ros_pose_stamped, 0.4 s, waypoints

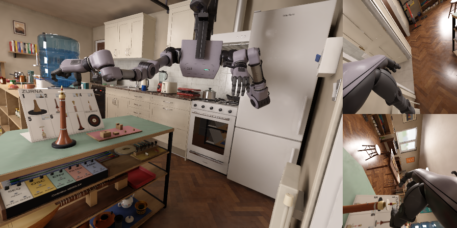R 672 -556 329, -31 -65 -69, 69 -66 30, 39, tips 15 10 116, 24 83 117, 5 44 74, -11 40 66, -27 38 59. L 403 224 341, 0 0 -100, -100 0 0, 96, tips 15 12 123, 26 -105 124, 5 -106 125, -16 -106 122, -40 -102 103. Base. Camera 1332 107 377, -96 -21 -20, -23 97 8
right_pose: {position: {x: 0.6721, y: -0.5563, z: 0.3290}, orientation: {x: 0.866, y: 0.311, z: -0.279, w: 0.274}}
right_gripper: {position: 0.0388}
right_thumb: {thumb_x: 0.0152, thumb_y: 0.0097, thumb_z: 0.1162}
right_index: {index_x: 0.0240, index_y: 0.0834, index_z: 0.1175}
right_middle: {middle_x: 0.0050, middle_y: 0.0435, middle_z: 0.0743}
right_ring: {ring_x: -0.0113, ring_y: 0.0399, ring_z: 0.0658}
right_little: {little_x: -0.0270, little_y: 0.0376, little_z: 0.0594}
left_pose: {position: {x: 0.4033, y: 0.2240, z: 0.3411}, orientation: {x: -0.706, y: 0.708, z: -0.002, w: 0.000}}
left_gripper: {position: 0.0960}
left_thumb: {thumb_x: 0.0150, thumb_y: 0.0120, thumb_z: 0.1231}
left_index: {index_x: 0.0259, index_y: -0.1054, index_z: 0.1244}
left_middle: {middle_x: 0.0050, middle_y: -0.1062, middle_z: 0.1253}
left_ring: {ring_x: -0.0161, ring_y: -0.1063, ring_z: 0.1217}
left_little: {little_x: -0.0397, little_y: -0.1020, little_z: 0.1032}
base: {forward: 0.0000, left: 0.0000, turn_left: 0.000}

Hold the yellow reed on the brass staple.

right_pose: {position: {x: 0.6879, y: -0.5229, z: 0.3387}, orientation: {x: 0.867, y: 0.311, z: -0.279, w: 0.273}}
right_gripper: {position: 0.0387}
right_thumb: {thumb_x: 0.0154, thumb_y: 0.0102, thumb_z: 0.1159}
right_index: {index_x: 0.0243, index_y: 0.0831, index_z: 0.1172}
right_middle: {middle_x: 0.0050, middle_y: 0.0436, middle_z: 0.0741}
right_ring: {ring_x: -0.0113, ring_y: 0.0399, ring_z: 0.0659}
right_little: {little_x: -0.0273, little_y: 0.0375, little_z: 0.0588}
left_pose: {position: {x: 0.4034, y: 0.2240, z: 0.3412}, orientation: {x: -0.706, y: 0.708, z: -0.002, w: 0.000}}
base: {forward: 0.0001, left: 0.0001, turn_left: 0.000}
